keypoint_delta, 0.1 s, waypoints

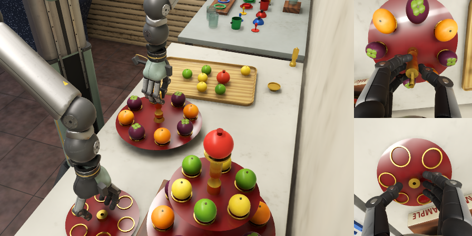R -215 740 528, 0 100 0, 67 0 75, 43, tips 0 -32 145, 23 29 146, 0 29 146, -23 29 146. L -63 639 903, 0 100 -1, 57 1 82, 20, tips 0 18 145, 23 -10 145, 0 -20 147, -23 -10 145. Base. Camera 1585, 0 63 78, 100 0 0

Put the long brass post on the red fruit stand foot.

R500500501504499502498499496t500500500i500500500m500500500r500500500 L497502501502500474499500526t500492497i500500500m500513497r500499500 B500500500
